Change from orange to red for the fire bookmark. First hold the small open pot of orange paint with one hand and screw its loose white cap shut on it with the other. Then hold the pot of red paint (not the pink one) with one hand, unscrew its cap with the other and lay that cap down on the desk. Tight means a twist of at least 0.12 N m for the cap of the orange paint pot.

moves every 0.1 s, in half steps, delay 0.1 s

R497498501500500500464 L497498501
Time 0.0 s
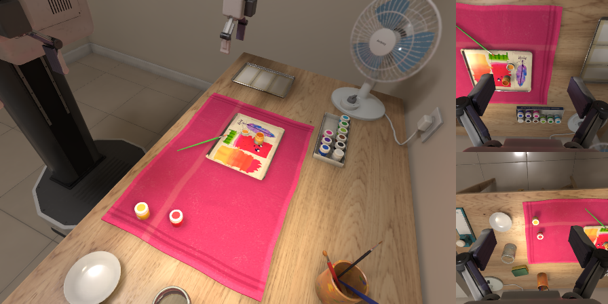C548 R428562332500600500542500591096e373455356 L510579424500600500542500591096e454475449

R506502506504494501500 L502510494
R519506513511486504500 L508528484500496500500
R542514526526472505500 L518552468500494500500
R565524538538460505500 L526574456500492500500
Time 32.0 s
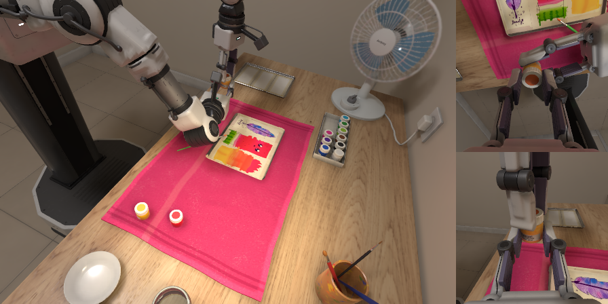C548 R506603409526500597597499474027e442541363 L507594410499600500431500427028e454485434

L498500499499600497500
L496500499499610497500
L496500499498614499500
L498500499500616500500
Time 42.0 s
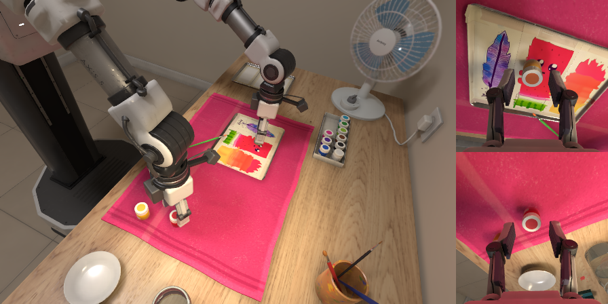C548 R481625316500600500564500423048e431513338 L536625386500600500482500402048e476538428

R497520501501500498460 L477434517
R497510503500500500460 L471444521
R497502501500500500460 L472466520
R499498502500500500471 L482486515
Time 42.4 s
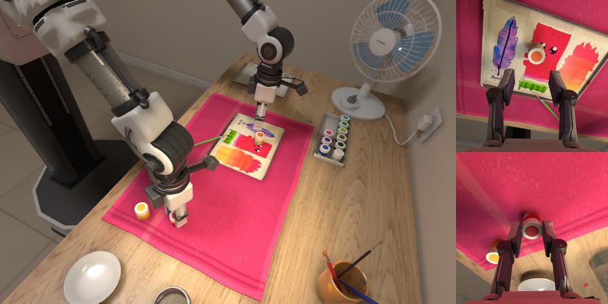C548 R481628316500600500564500423028e431515337 L531615389500600499482499402048e473522428

L491494507
hold
L497498501
hold
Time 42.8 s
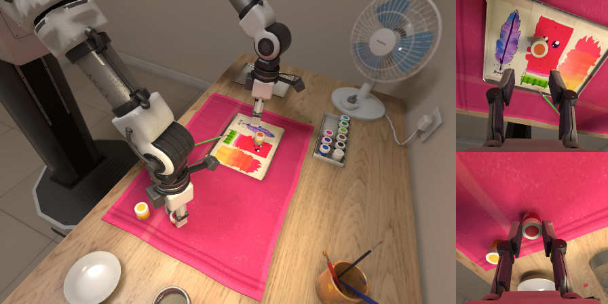C548 R481628316500600500564500423028e431516337 L531615390500600500482500402048e473520428

hold
hold
hold
hold
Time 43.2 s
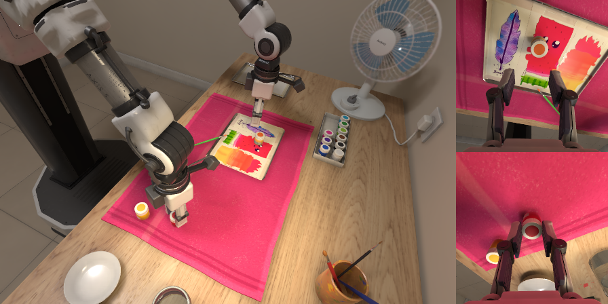C548 R481628316500600500564500423028e431515337 L531615390500600500482500402048e473520428

L499498502
R499498504 L500498500
hold
hold
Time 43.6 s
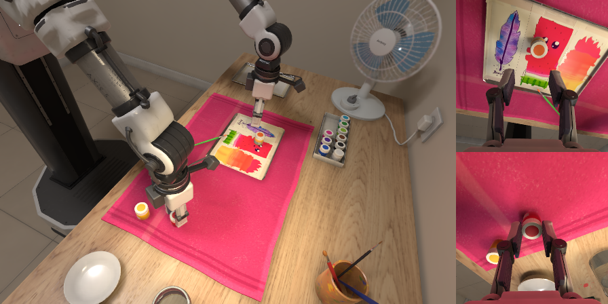C548 R481628316500600500564500423028e431515337 L531615390500600500482500402048e473521428

hold
R497492501 L489494494497486503512
R497486501 L478492484493470508500
R497480501500504500500 L462488469488448517500
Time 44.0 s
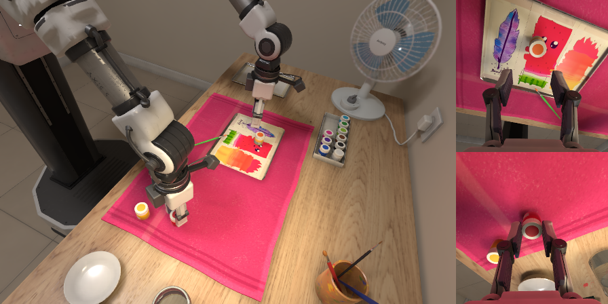C548 R481627316500600500564500423028e431514338 L529614388498600497492497400060e473520428

R497476501500508500500 L451488459484428526500
R497470501500514500500 L443484447483412534500
R499466502500516500500 L441482440485404541500
R499460502500518500500 L440478438489402549500
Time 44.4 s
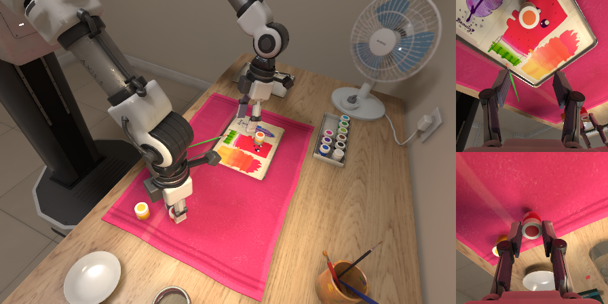C548 R481621316500600500557500418028e430511338 L518611376480596479555493417060e471519427

R499458502500518500500 L442476436492402552500
R503454503500520500500 L447474436494402557500
R504454506500520500500 L449474435495404560500
R509452505500518500500 L453474436498406565500
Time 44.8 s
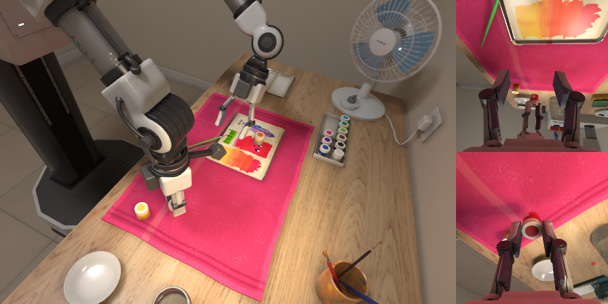C548 R482613316500600500546500411028e428505340 L509607365467586461591517461060e470519426

R510456508500518500500 L457476438501410568500
R516456508500518500500 L465478438501414573500
R517458511500518500500 L469480440504418576500
R521460512500518500500 L476484442505420580500
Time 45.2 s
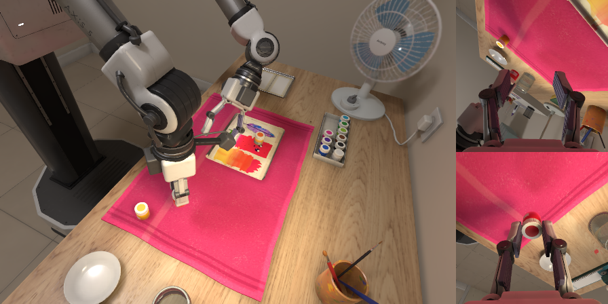C548 R485605317500600500535500406028e427501342 L502603352459569440579560516060e470522424

R525462513500520500500 L479486446504424584500
R527464514500520500500 L484492450505428587500
R529468515500518500500 L488496451504432589500
R528470517500518500500 L496500454503436591500
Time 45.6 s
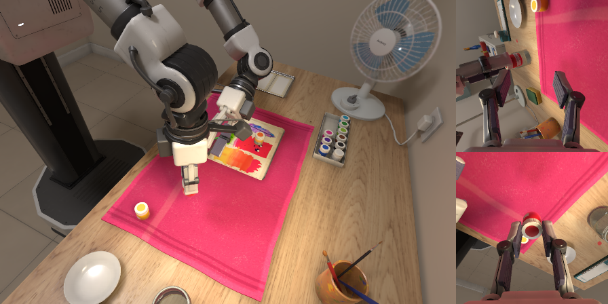C548 R490598320500600500522500402028e428501345 L499601341460548422518588545060e470527422

R530472517500518500500 L500504458501438596500
R532474516500518500500 L507510462501444598500
R536478517500518500500 L512514466500448600500
R536484517500520500500 L517518470497452601500
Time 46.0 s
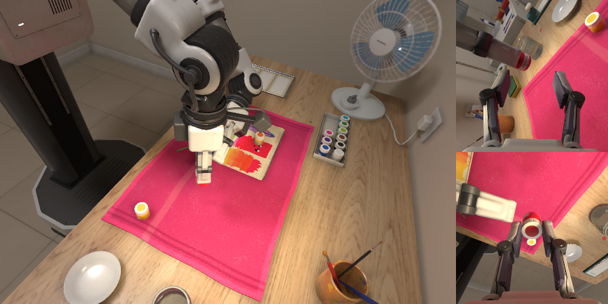C548 R497593323500600500510500400028e430504347 L500603333469526409444573540060e470537421

R536492519501520498500 L520520475495454602500
R532500518501518498500 L522522480492460597500
R528508517500518500500 L522522487489466588500
R521514512500516500500 L517520493491476567500
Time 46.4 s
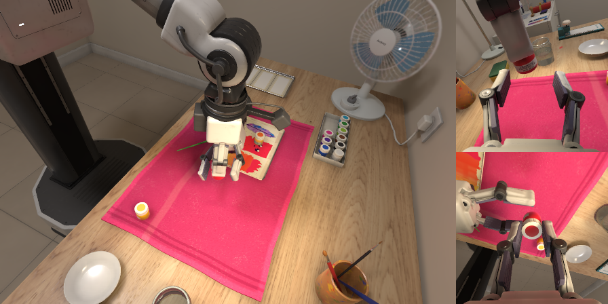C548 R505593326499600500495500400028e433511349 L505608328486504401402515514060e470550420

R516520510498510499500 L513516498494484547500
R509522505499506497500 L506506500496490524500
R503522503
R497518501 L497498501499498502500
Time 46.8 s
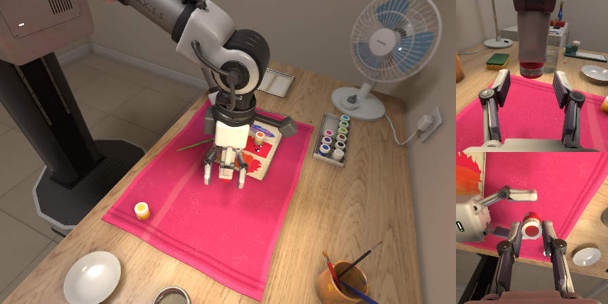C548 R507598327500600500491500400028e435516349 L507610328491500400400500509060e469554420

R497516503
R497512503
R497510501 L497498503
hold
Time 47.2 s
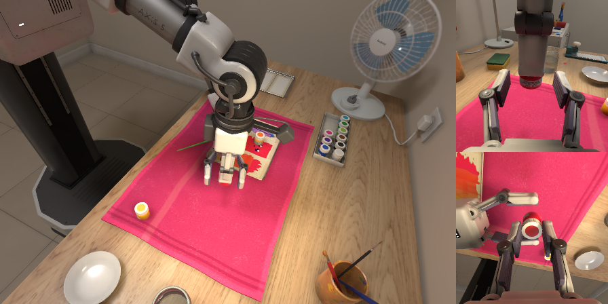C548 R507601327500600500491500400028e436517349 L507610328492500400400500508060e469554420

hold
hold
R497498503
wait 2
R494498504
hold
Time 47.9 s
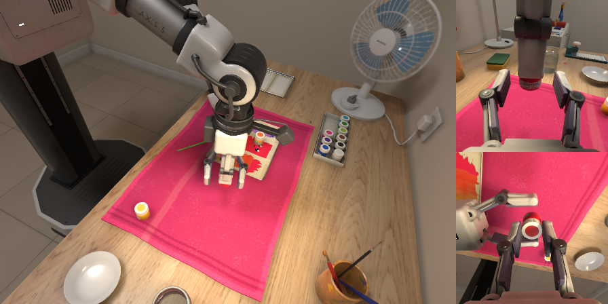C548 R507601327500600500491500400028e436517349 L507610328492500400400500508060e469554420

hold
hold
R497498501 L497498501500500500460
L497498501500500500460
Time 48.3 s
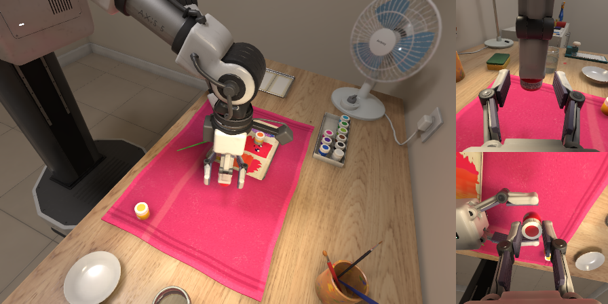C548 R507601327500600500491500400028e436517349 L507610328492500400400500508059e469554420

L497498503500500500460
L497496503500500500460
L497496503500500500490
L497496503500500500490
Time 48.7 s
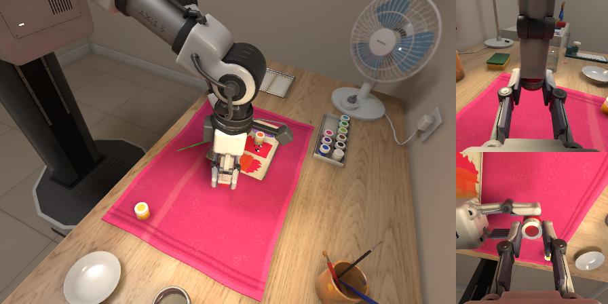C548 R507601327500600500491500400028e436517349 L507610328492500400400500508027e469554420

R499498502500496500500 L497498503498500499490
R499498502500478500500
R497498501500454500500
R497498501501424498500 L495496502500502500500
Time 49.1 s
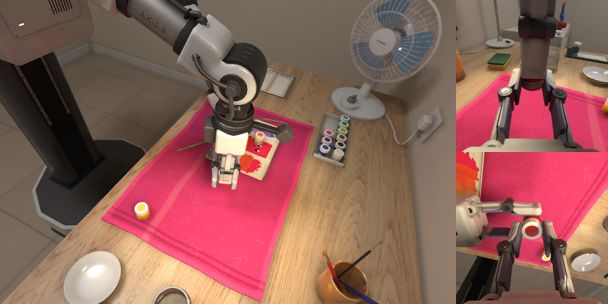C548 R507601327500600500505500400028e436518349 L507610328493500400400500507027e469554420

R497496501501400498500
R497496501500388500500
R499498502500386500500
R499498502501384498500
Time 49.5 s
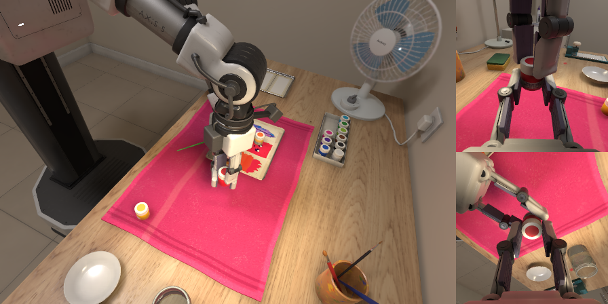C548 R507601327499600500569501428028e436518349 L507610328492500400400500508027e469554420

R499498502501384498500
R497498501501386498500
R497498501501388498500
R499498502501386498500
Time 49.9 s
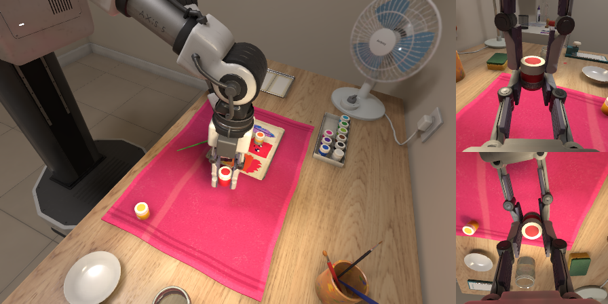C548 R507601327500600500600500498028e436517349 L507610328492500400400500508027e469554420

R499498502499386497500
R499498502499386497500
R499498502500386500500
R499498502500386500500
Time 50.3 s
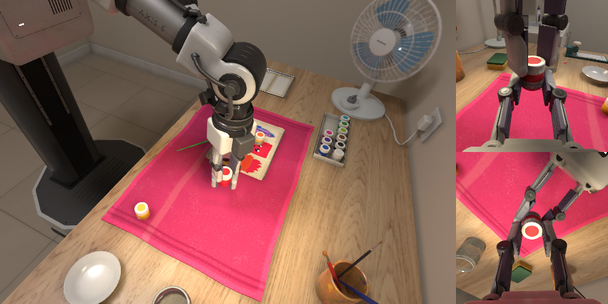C548 R507601327500600500572500569028e436517349 L507610328492500400400500508027e469554420

R499498502501386498500
R499498504501388498500
R499496504501386498500
R499496502501386498500
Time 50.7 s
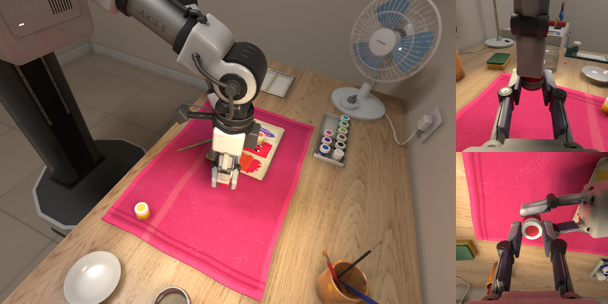C548 R507601327500600500503500600028e436517349 L507610328492500400400500508027e469554420

R499498502501386498500
R497498501500386500500
R497498501500386500500
R499498504501386498500
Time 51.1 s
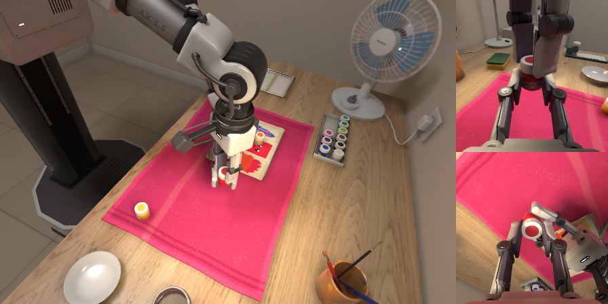C548 R507601327500600500431500573028e436517349 L507610328492500400400500508027e469554420

R499498504501388498500
R499496504501386498500
R497496501500386500500
R497498501500386500500
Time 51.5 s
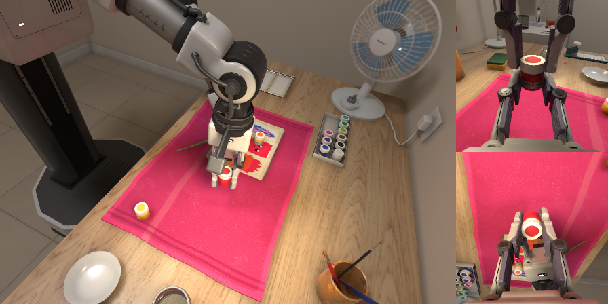C548 R507600327500600500400500503028e436517349 L507610328492500400400500508027e469554420

R497498501501386498500
R499498502501386498500
R499496502500390500500
R499498502498408499500
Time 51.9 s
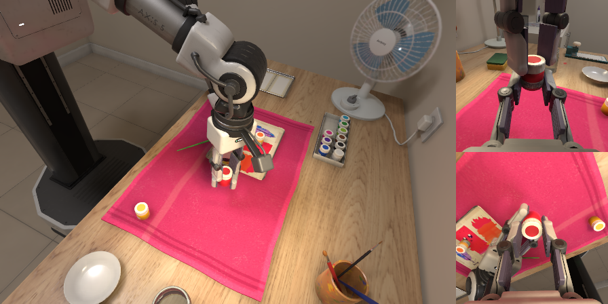C548 R507600327500600500426500432028e436517349 L507610328492500400400500508027e469554420

R497498501501432498510
R497498503501462498500
hold
hold
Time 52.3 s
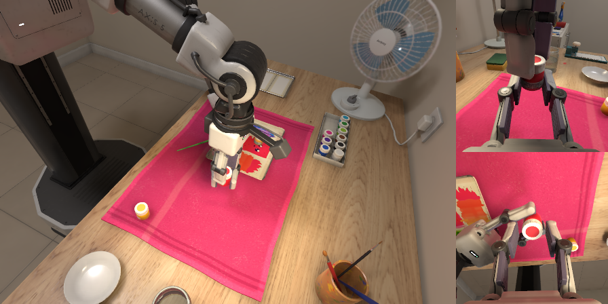C548 R507600327500600500451500413038e436517349 L507610328492500400400500508027e469554420

R497498501500506500500
R497498501500532500500
R497498501500560500500
R497498503500578500500
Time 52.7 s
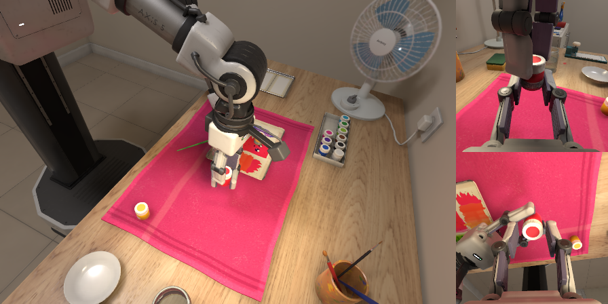C548 R507600327500600500435500424038e436517349 L507610328492500400400500508027e469554420

R497498503500582500500
R497498503500582500500
R497498501500578500462
R497498501500550500500
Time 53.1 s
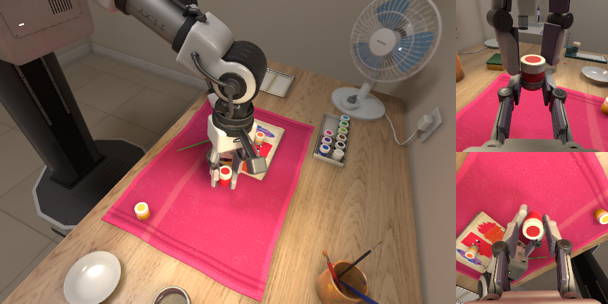C548 R507600327500600500404500471032e436517349 L507610328492500400400500508027e469554420

hold
R497498503498504499500
R497498503498496499500
R497498503500468500500
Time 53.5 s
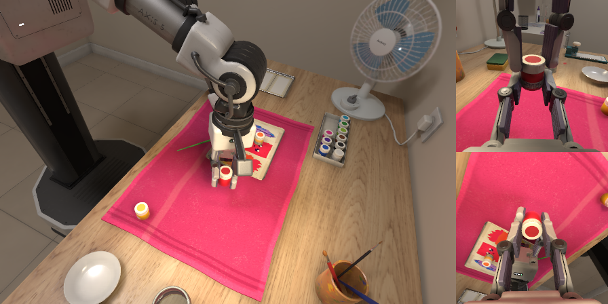C548 R507600327500600500402500479028e435517349 L507610328492500400400500508027e469554420

R499498502500438500500
R499498502500420500500
R497498501500418500500
R497498503501416498500
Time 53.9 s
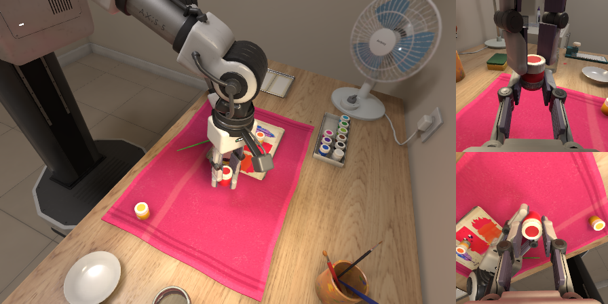C548 R507600327500600500423500436028e436517349 L507610328492500400400500508027e469554420

R497496503501422498500
R497488501500450500500
R497480501
R497472501500496500500
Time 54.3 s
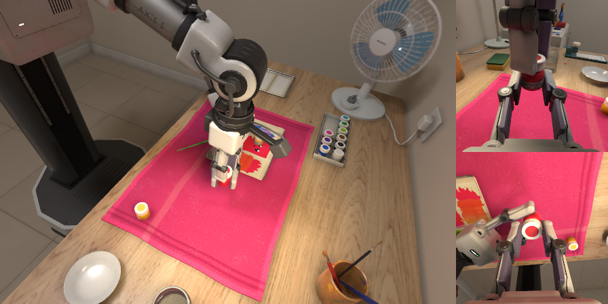C548 R507598327500600500451500413028e435516349 L507610328492500400400500508027e469554420

R497470503
R497478503
R497490503
hold
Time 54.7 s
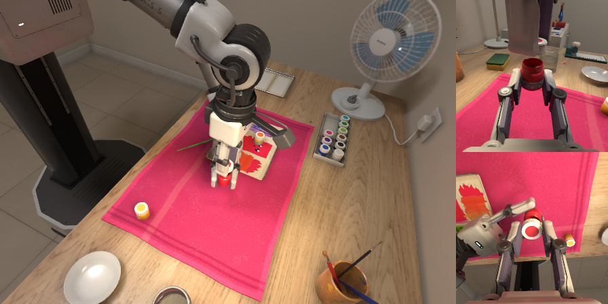C548 R507595327500600500451500413028e435514349 L507610328492500400400500508027e469554420

hold
hold
R481498487498516499500
R463500472498536499500
R440508453501558498500
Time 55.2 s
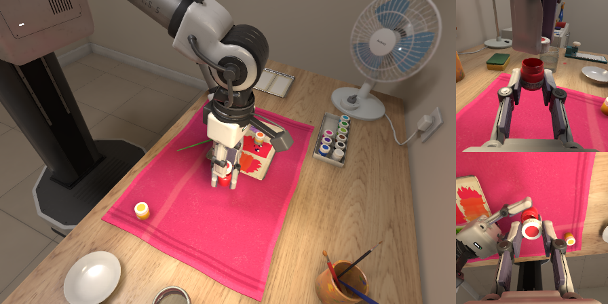C548 R504595325500600500442500419028e433511348 L507610328492500400400500508027e469554420

R428522440500572500500
R422538433500582500500 L497498501
R422550433499584502500
R423556436499584502500
